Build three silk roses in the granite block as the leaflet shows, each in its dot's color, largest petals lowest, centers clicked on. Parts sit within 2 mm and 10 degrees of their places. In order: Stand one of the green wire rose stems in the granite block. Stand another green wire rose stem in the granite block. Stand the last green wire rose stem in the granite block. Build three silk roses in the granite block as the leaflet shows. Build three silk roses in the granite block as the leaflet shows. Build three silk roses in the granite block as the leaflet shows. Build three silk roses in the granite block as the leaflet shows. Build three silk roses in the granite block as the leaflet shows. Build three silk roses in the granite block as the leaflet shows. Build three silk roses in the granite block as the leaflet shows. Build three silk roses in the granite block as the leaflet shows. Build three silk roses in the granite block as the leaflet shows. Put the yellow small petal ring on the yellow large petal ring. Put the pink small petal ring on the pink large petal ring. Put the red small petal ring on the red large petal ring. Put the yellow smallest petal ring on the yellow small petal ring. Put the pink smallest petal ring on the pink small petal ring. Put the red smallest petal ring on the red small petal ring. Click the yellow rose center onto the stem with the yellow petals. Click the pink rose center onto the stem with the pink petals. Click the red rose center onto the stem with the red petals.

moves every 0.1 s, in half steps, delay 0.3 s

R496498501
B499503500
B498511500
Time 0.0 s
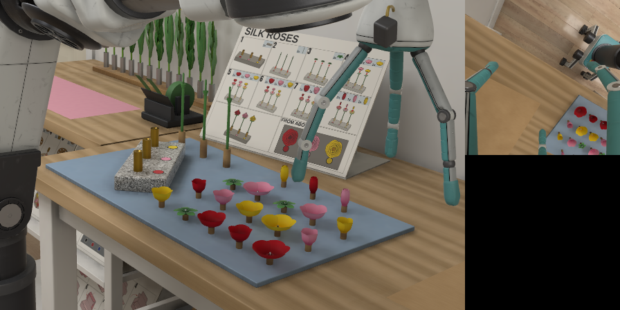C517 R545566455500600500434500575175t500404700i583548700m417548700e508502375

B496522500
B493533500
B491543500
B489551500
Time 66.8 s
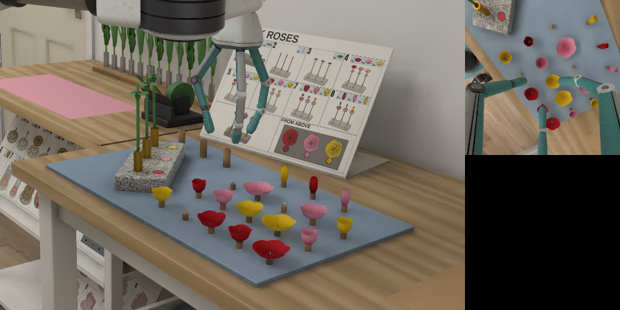C517 R505587559499600500593501464066t500461700i534520699m467519699e484520473

R556566449
R537550463
R519528480
Re498496494
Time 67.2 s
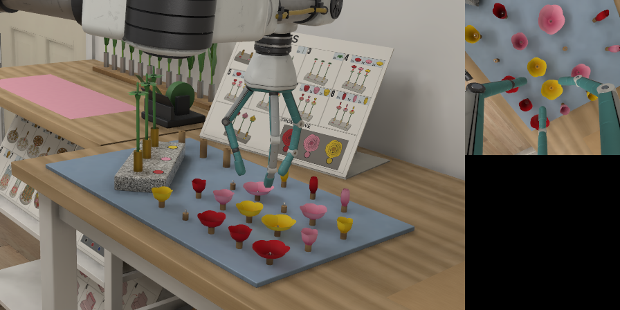C517 R519602548499600500593501463066t500461700i534520699m467519699e481524467

hold
hold
hold
hold
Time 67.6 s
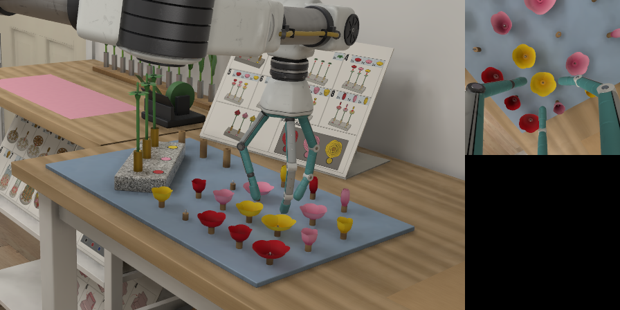C517 R524609543499600500593500463066t500461700i534520699m467519699e481525466

R499510503
R499522503
R497538503
R497546503
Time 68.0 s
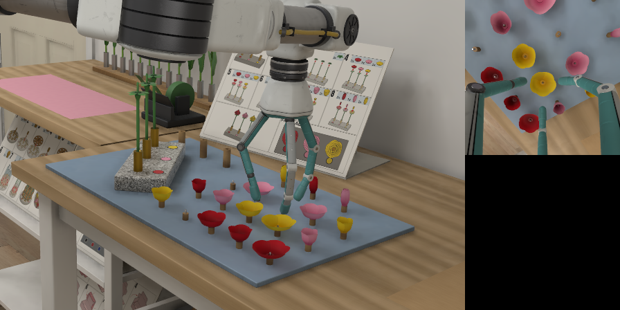C517 R524609543500600500593500463066t500461700i534520699m467519699e481525466

R496544501
R498536501
R497522499
hold
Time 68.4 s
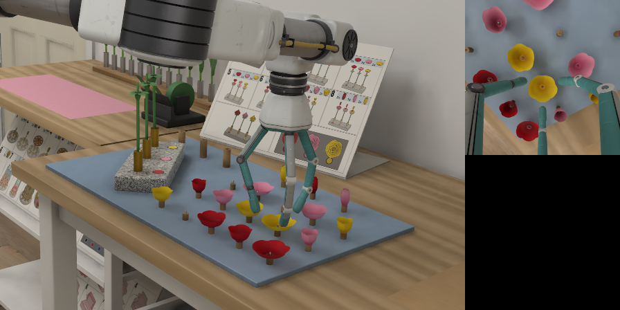C517 R524616543500600500593500463066t500461700i534520699m467519699e481526467

hold
Rt500503500i498499500m502499500
Rt500505500i496498500m504498500
Rt500505500
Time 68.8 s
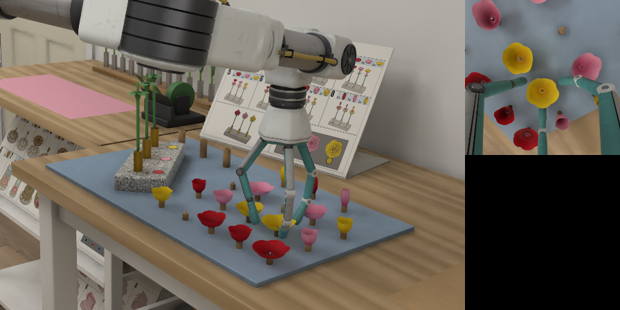C517 R524620543500600500593500463066t500461700i534520699m467519699e481528467

Rt500505500i496498500m504498500
Rt500504500i496497500m504498500
Rt500503500m503498500
Ri499499500
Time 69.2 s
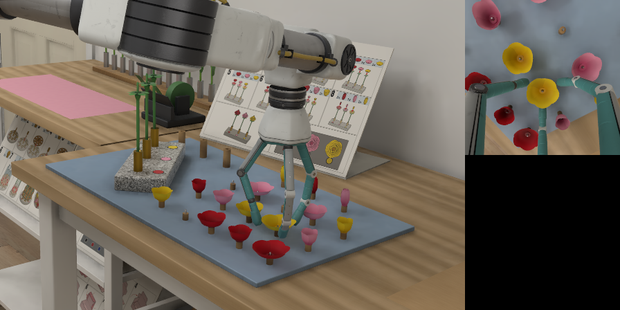C517 R524620543500600500593500463057t500466700i531518699m470518699e481528467

Rt500502500i499499500m501499500
Rt500501500
hold
Rt500499500i499500500
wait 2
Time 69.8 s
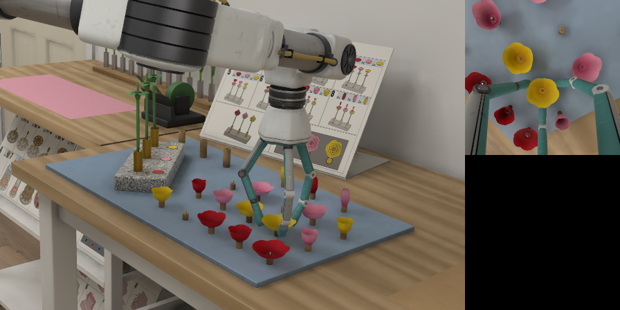C517 R524620543500600500593500463048t500470700i527515699m474515699e481528467

R498488501
R497476503
R491456511
R482442522
R467428544
R455420564
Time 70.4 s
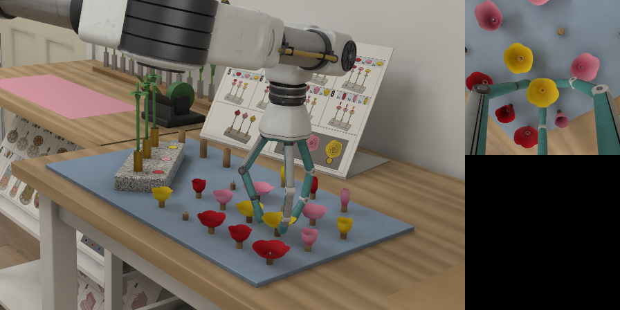C517 R524618543500600500593500463048t500470700i526515699m474515699e481528467

R443418580
R437420588
R434426592
R435430593e521482567
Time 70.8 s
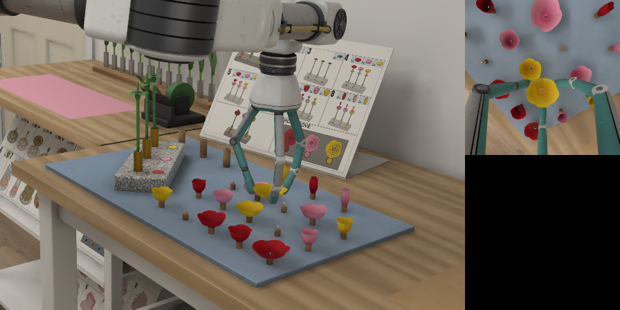C517 R519606551500600500593500463048t500470700i526515699m474515699e482525469

R433434594e521478573
R431434597
R431438595
R430440597
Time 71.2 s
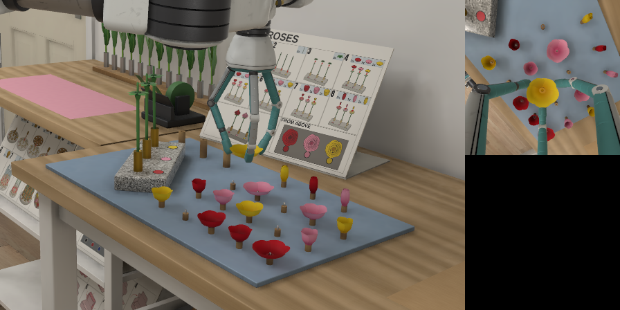C517 R508594567500600500593500463048t500470700i526515699m474515699e486523479

R430442597
R428444598
R428444598
R425448596
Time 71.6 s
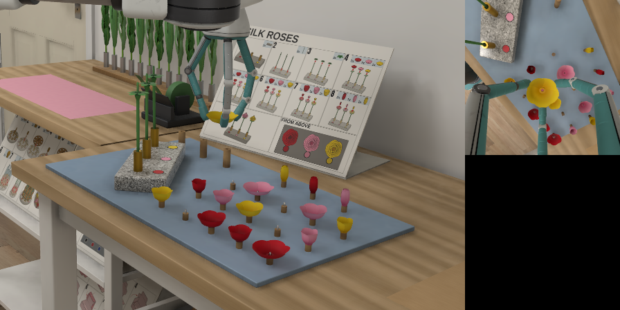C517 R497584583500600500593500463048t500470700i526515699m474515699e489519494

R424450599
R424452599e487472600
R422458601
R424462601
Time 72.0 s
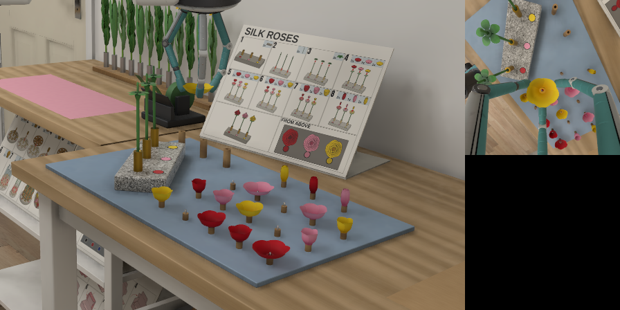C517 R485575600500600500593500462048t500470700i526515699m474515699e490515511

R426476600
R433484596
R449494579
R464498559
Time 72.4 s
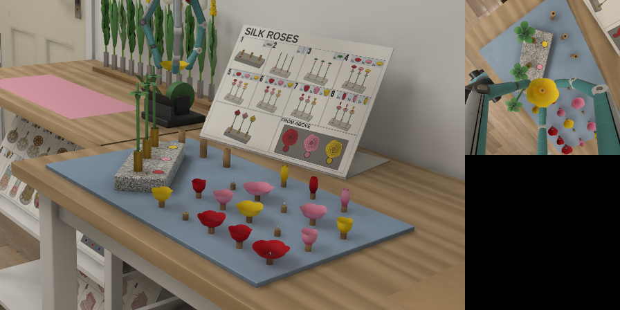C517 R473568618500600499593500463048t500470700i526515699m474515699e487511529

R481500533
hold
hold
R496498499
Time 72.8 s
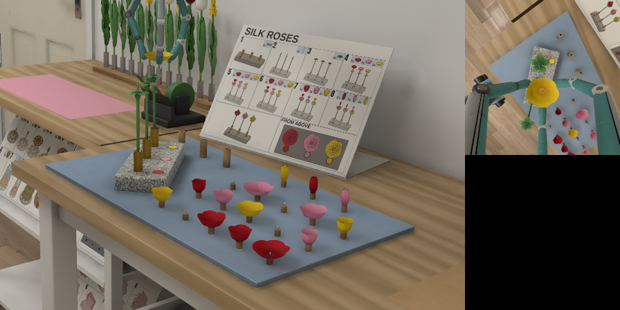C517 R464567631500600499593500463048t500470700i526515699m474515699e481509544

hold
hold
R493498513
R491498524
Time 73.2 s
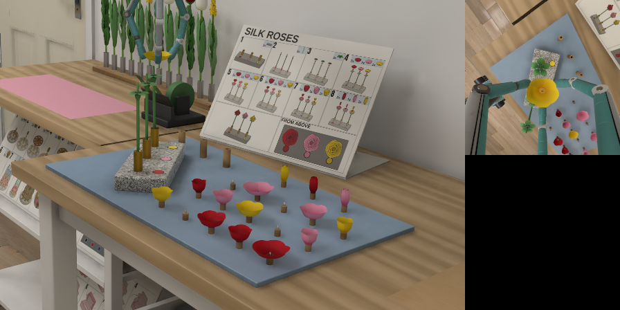C517 R464567632500600500593500463048t500470700i526515699m474515699e481509546

R487498533
R487498538
R485502538
R487506533
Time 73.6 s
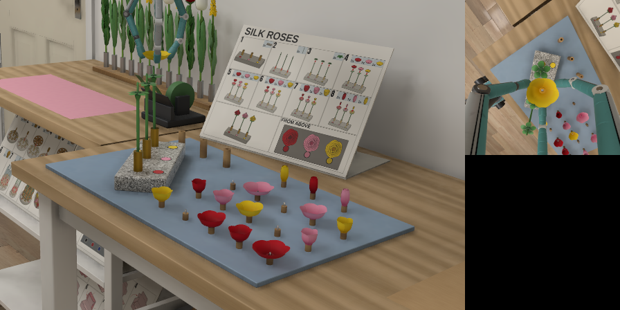C517 R463567634500600500593500463048t500470700i526515699m474515699e480509547

R490512522
R493514511
R497516503
R496516501
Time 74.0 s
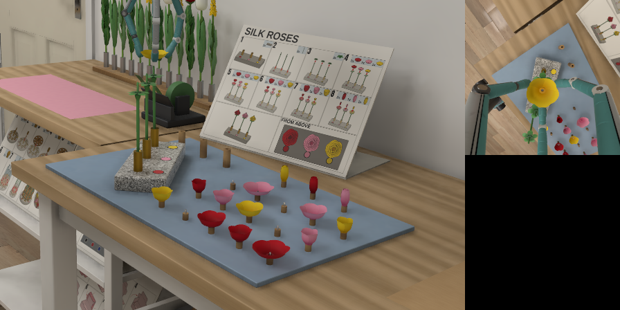C517 R462568640500600500593500462048t500470700i526515699m474515699e477509553

R498516501
R498514501
R497510499
hold
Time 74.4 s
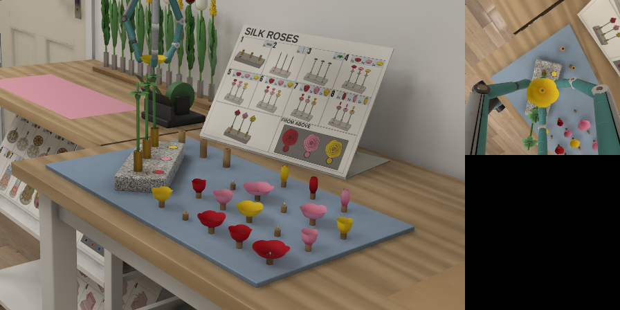C517 R461571641500600500593500463048t500470700i526515699m474515699e476510554

hold
R496498501
hold
hold
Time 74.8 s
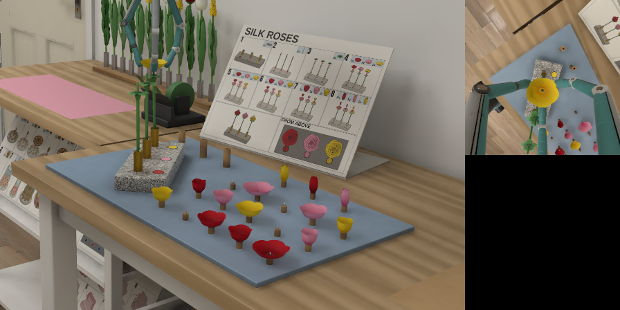C517 R461573641500600500593500463048t500470700i526515699m474515699e477512554

R496504501
R497510499
R497516499
R497514499t500497500i502501500m497501500
Rt500491500i507504500m493504500
R496504501i507504500m493504500
hold
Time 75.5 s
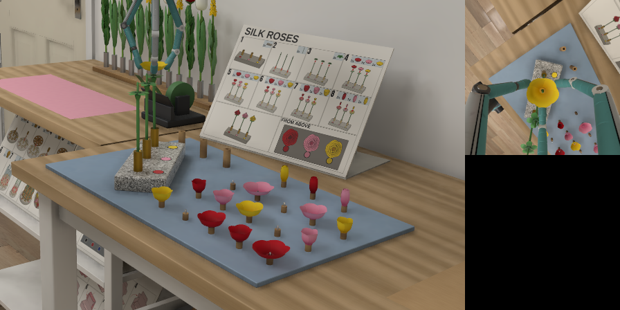C517 R461575641500600500593500463048t500470700i526515699m474515699e477512554

hold
hold
hold
hold
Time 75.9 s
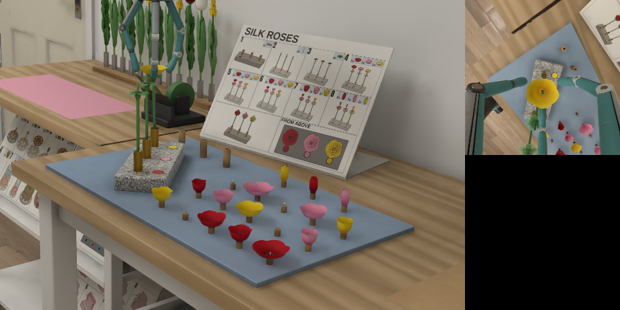C517 R461576641500600500593500463064t500461700i533519699m467519699e477513554

R497478499
R501458496
R517440480
R538438459
R563456434
R580480414
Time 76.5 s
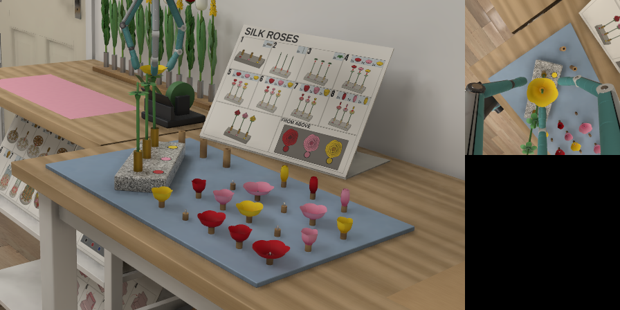C517 R461574641500600500593500463065t500461700i533519699m467519699e477512554

R588510406
R588530406
R585548409
R584558411
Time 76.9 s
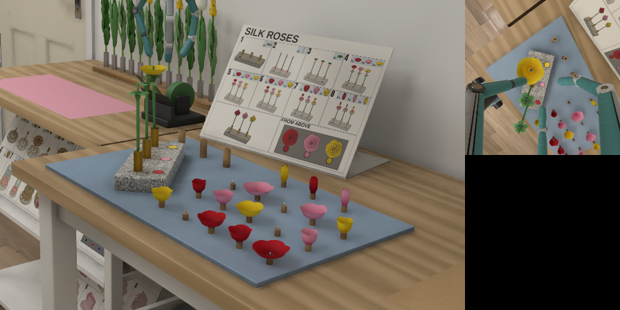C517 R471566631500600500593500463065t500461700i533519699m467519699e481509544

R580566414
R579572417
R576576420
R574582421
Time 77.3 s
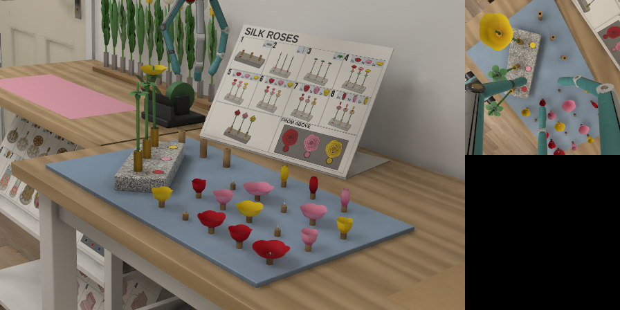C517 R486573616500600500593500463065t500461700i533519699m467519699e487513527

R573584423
R569586424
R566586427
R561584433
